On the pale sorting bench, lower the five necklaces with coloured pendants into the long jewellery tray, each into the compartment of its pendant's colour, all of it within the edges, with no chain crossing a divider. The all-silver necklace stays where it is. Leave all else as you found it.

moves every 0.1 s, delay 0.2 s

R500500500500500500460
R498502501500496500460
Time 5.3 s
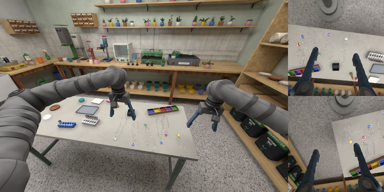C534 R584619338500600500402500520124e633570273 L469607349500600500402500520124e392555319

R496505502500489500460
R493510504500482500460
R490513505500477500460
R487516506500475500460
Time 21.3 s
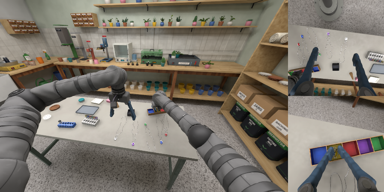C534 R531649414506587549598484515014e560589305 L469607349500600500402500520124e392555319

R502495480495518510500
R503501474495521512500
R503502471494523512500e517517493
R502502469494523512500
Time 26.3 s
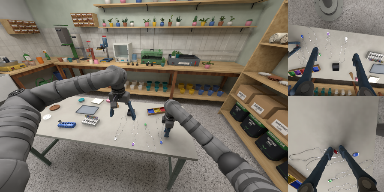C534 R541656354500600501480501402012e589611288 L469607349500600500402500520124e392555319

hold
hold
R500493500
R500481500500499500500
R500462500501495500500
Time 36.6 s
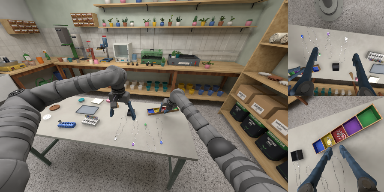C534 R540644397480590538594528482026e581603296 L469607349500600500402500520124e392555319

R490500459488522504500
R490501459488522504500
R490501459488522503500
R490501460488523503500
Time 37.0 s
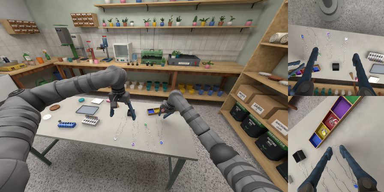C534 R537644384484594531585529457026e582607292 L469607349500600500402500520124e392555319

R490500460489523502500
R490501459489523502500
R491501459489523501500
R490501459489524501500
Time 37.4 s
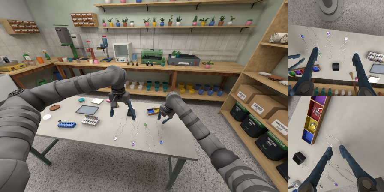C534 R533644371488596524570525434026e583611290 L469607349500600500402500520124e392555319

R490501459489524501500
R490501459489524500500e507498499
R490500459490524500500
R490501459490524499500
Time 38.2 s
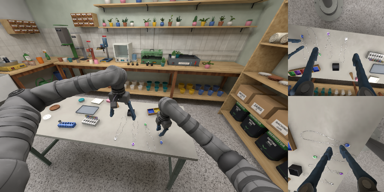C534 R528645347496599510529510405026e588609289 L469607349500600500402500520124e392555319

R495513478493518498500
R497509487495513499500
R498505494
hold
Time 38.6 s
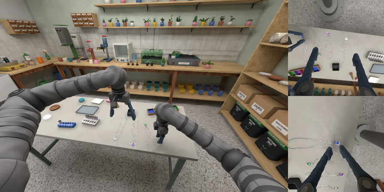C534 R525649338500600501505501400026e591607290 L469607349500600500402500520124e392555319

R499501499499501500500
hold
hold
hold
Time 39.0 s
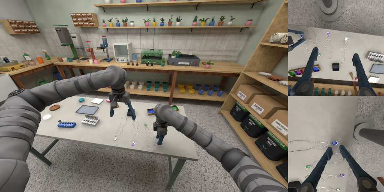C534 R525650337500600500502500400026e590607290 L469607349500600500402500520124e392555319

R510508500500503500500
R517516500500505500500
R518519500500505500500
R511516500
R505512501
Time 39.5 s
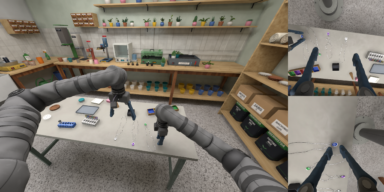C534 R528653337500600500499500400026e593609287 L469607349500600500402500520124e392555319

R501509501
R501508501
R501507502
R501507503
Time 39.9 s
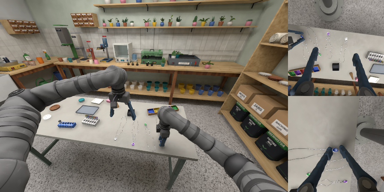C534 R530655338500600501497501400025e593610286 L469607349500600500402500520124e392555319

R500507504499500500474
hold
hold
hold
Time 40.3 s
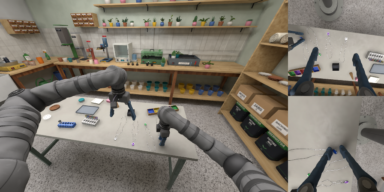C534 R530656339500600501497501400026e592611286 L469607349500600500402500520124e392555319

R500504500
hold
hold
hold
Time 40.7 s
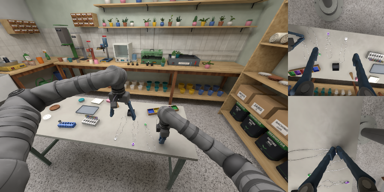C534 R530656339500600501497501400003e592611286 L469607349500600500402500520124e392555319

R500493499e500496503
R500481499e503488508
R500462500500496500500e508475514
R500446500502491500500e512463519
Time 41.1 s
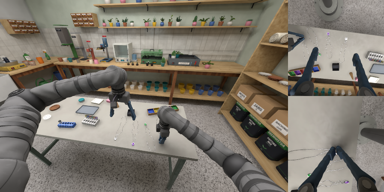C534 R530656339500600500497500400003e592611286 L469607349500600500402500520124e392555319

R500435500503486500500e517450523
R500431500504482500500e518442523
R501430500504479500500e516442520
R500432500504478500500
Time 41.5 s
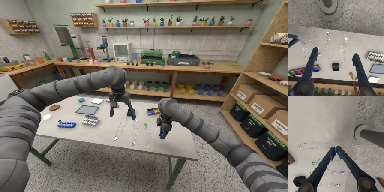C534 R530636339499600504509504400003e597597293 L469607349500600500402500520124e392555319

R500437500504477500500e511448513
R500443500505477499500e509452510
R500449500505477499500e507460507
R500454500505478499500e506464505
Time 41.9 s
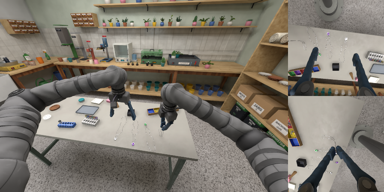C534 R530618339498600508530508405003e600584297 L469607349500600500402500520124e392555319

R500458500505478499500e506467503
R500461501505478498500e505470502
R499465505506478498500e502474502
R498468511506478498500e499477503
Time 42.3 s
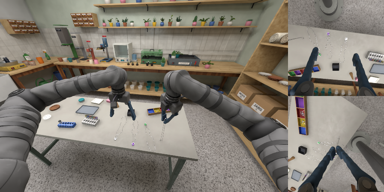C534 R530603339497599513553513416003e602571299 L469607349500600500402500520124e392555319

R497473518506478497500
R495478525506478497500e489490506
R494486534506478497500e484499508
R492493542507478497500
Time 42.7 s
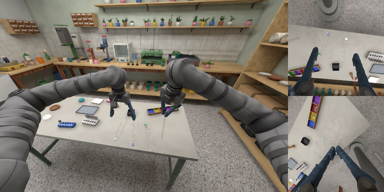C534 R529592344496598519574516435003e602563300 L469607349500600500402500520124e392555319

R490498550507479496500
R489500557508479496500e465516512
R488500561508479495500e460515513
R488500563508479495500
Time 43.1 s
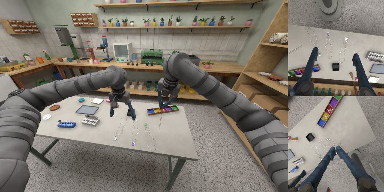C534 R526590358494597524588516455003e593566304 L469607349500600500402500520124e392555319

R488500563509479495500
R488501563509479495500
R488501563509479494500
R488502562509479493500
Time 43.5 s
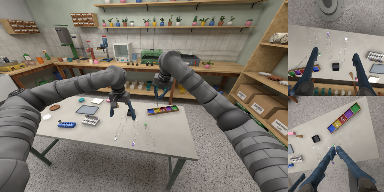C534 R522590378492595529597514479003e578570308 L469607349500600500402500520124e392555319

R489502558509479493500
R490501553509479493500
R492499546509481494500
R493499539508484494500
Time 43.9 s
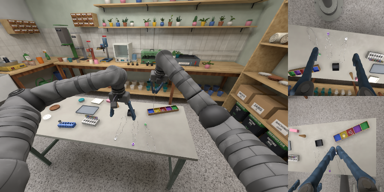C534 R519591397491594534600508503003e563565310 L469607349500600500402500520124e393555319

R495499531507488496500
R496499523505492497500
R498500515
hold
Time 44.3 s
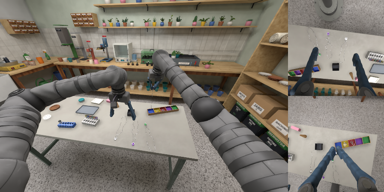C534 R517591408491592538598502519003e554557310 L469607349500600500402500520124e392555319

hold
hold
hold
hold
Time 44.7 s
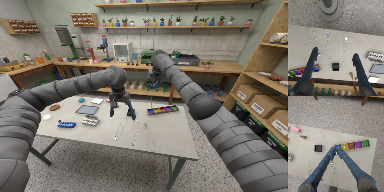C534 R517591410491591540598501520003e553556310 L469607349500600500402500520124e392555319

hold
hold
hold
hold
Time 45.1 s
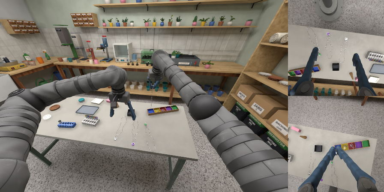C534 R517591410491591540598501520003e553556310 L469607349500600500402500520124e392555319

hold
hold
hold
hold
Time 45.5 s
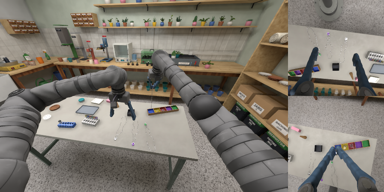C534 R517591410491591540598501520003e553556310 L469607349500600500402500520124e392555319

R500508500
R500518500501499501500
R500531501501499502500
R500541501501499503500
R500548501501500504500
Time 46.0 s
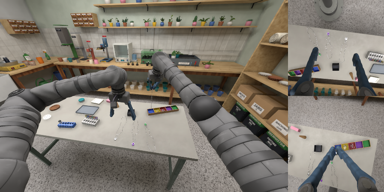C534 R517595410490591540598502520003e554560310 L469607349500600500402500520124e392555319

R500552500501500504500
R500555500501499505500
R501555501501499505500
R500556501501499505500
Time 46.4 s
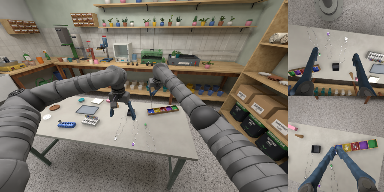C534 R517611410486590541598506521003e559572309 L469607349500600500402500520124e392555319

R500556501501499504500
R500556500501499504500
R499555500502499504500
R499552501502500504500
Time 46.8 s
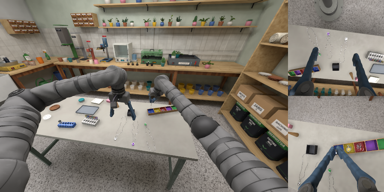C534 R517628410481589541597510522003e561582307 L469607349500600500402500520124e392555319

R499549501501500504500
R499543501501500503500
R499536501501499503500
R499528501
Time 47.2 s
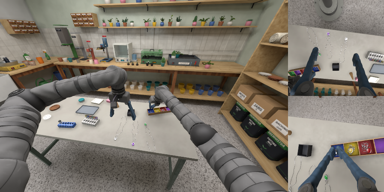C534 R516644411477588542596514522003e560589305 L469607349500600500402500520124e392555319

R499520502
R499514501
R500509501
hold
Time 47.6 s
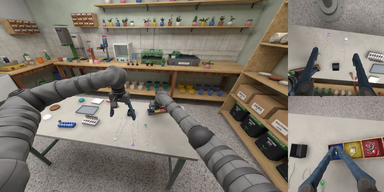C534 R516652411475587543596516523003e558591304 L469607349500600500402500520124e392555319

R500502500
hold
hold
hold
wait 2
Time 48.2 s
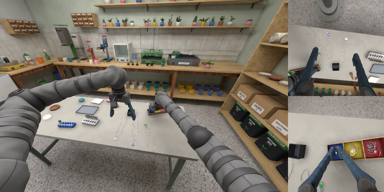C534 R516653411475587543596516523003e558591304 L469607349500600500402500520124e392555319

hold
hold
R500500500500500501510
R500500500500500501508
hold
R500500500500500500500
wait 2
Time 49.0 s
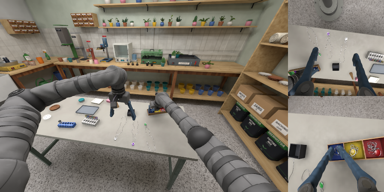C534 R516653411475587543596516523014e558591304 L469607349500600500402500520124e392555319

hold
hold
hold
hold
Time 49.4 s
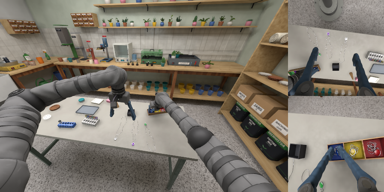C534 R516653411475587543596516523014e558591304 L469607349500600500402500520124e392555319

hold
hold
hold
R501495500 L488500502
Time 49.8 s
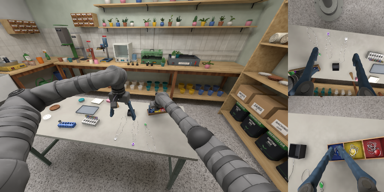C534 R516653411475587543596516523014e558591304 L469607349500600500402500520124e392555319

R501487500 L474500504
R501475500 L457500507
R499467500500501500512 L445500508
R498473496497506501500 L438500509
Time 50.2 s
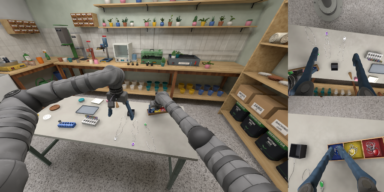C534 R516650411475587543596516523014e559591304 L463607350500600500402500520124e388556316

R495485492493512503500 L436500509
R493496486490517505500 L442500509
R491501482488520505500 L451500508
R490502479487521505500 L466500505
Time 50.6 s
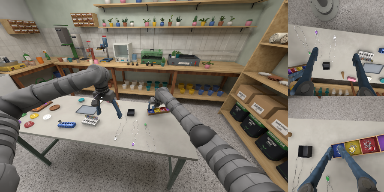C534 R515643409477588541597520513026e560590304 L444607353500600500402500520124e376557306

R490501479487522504500 L479500503
R490501478487523504500e493498500
R490501478488523504500 L496500501
R490500478488523503500
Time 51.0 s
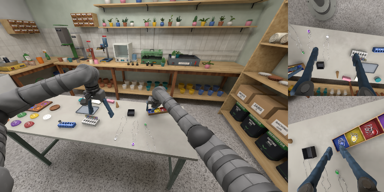C534 R512644402481592533596525486026e558590304 L435607354500600500402500520124e372557301

R489500478488523503500 L499500500
R490500478488523502500
R490500478489524502500
R490500478489524501500
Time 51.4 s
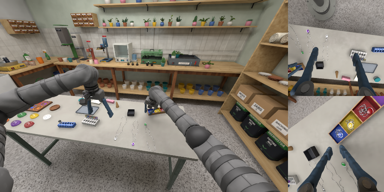C534 R509644395485596526588525459026e555590304 L434607354500600500402500520124e372557301

R490500478489524500500
R490500478489524500500
R490501478490524500500
R489502478490524499500
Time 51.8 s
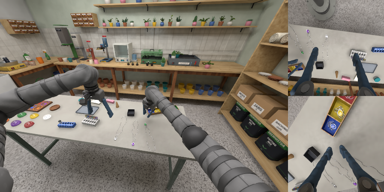C534 R506644388490598518573519435026e551590304 L434607354500600500402500520124e372557301

R490504478491524498500
R490508478491525498500
R490512478491525498500
R491514480491525497500
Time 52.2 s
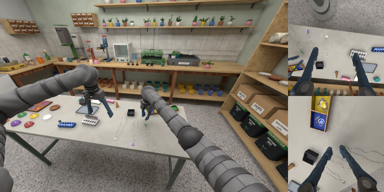C534 R502645381494599510553511416026e547591303 L434607354500600500402500520124e372557301

R492513483492524497500
R495509488494519497500
R497505493496513498500
R499503497
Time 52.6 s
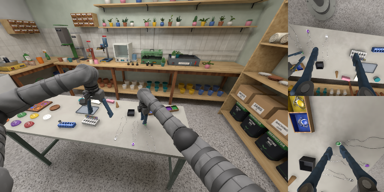C534 R500649376499600502530502405026e541590302 L434607354500600500402500520124e372557301

hold
hold
hold
hold
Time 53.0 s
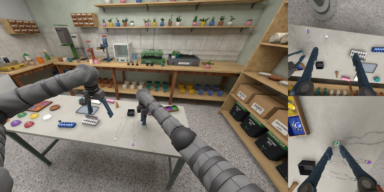C534 R499650375500600500524500403026e540590302 L434607354500600500402500520124e372557301

R509508501500503500500
R516515503500505500500
R517519503
R511516502
R504512501
R501509500
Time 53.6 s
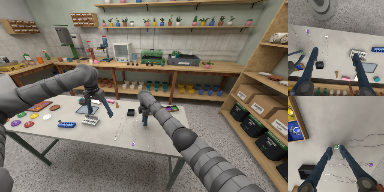C534 R503654376500600500520500402026e542592302 L434607354500600500402500520124e372557301

R501507498
R501507497
R501507495
R502507494500500500474
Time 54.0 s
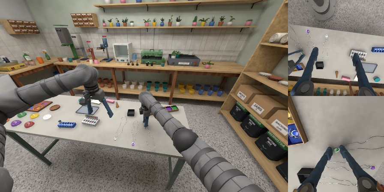C534 R504655376500600500520500402026e542592302 L434607355500600500402500520124e372557301

hold
hold
hold
hold
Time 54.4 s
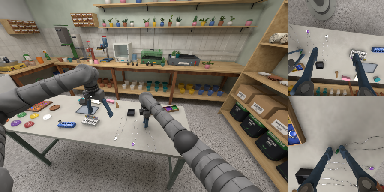C534 R504656374500600500520500402008e544595301 L434607355500600500402500520124e372557301

hold
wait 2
R500493500
R500481500
R500462500501497500500
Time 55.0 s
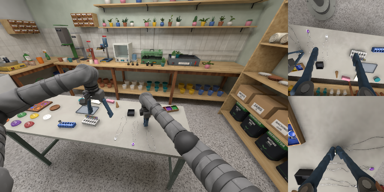C534 R504656374500600500520500402003e544595301 L434607354500600500402500520124e372557301

R500445501502493500500e511486508
R501435501504488499500e516479511
R501431501505485498500e522470515
R500430500505483498500e525463516
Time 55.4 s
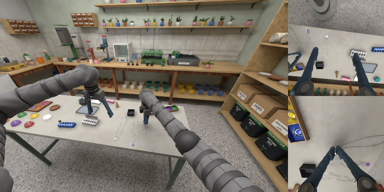C534 R504644374499600502524502403003e547592302 L434607354500600500402500520124e372557301

R500432499505482498500e522460515
R500437499505482498500e520459513
R500443499505482498500e516462510
R500449500505482498500
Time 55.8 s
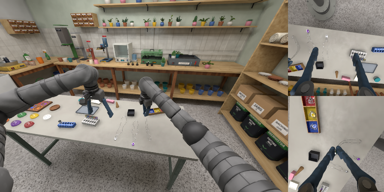C534 R504623374501600509541508409003e554581307 L434607354500600500402500520124e372557301

R501453500505482497500e511470506
R501457500505482497500e511470505
R501461500505482497500e510473504
R505465503505482496500
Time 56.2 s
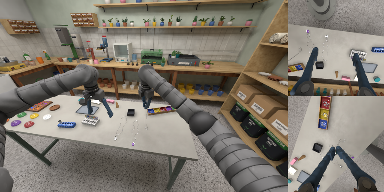C534 R504606374501599515558512420003e559571309 L434607354500600500402500520124e372557301

R509468506506482496500
R516473511506482496500
R522478515506482495500
R530486520506482495500
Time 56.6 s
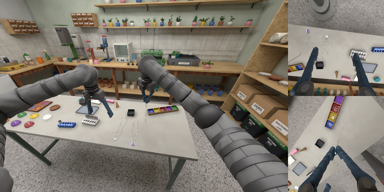C534 R505596375501598520572513432003e561566310 L434607354500600500402500520124e372557301

R536493525506482495500
R543498530506483495500
R549500534506483494500
R553500536507483493500
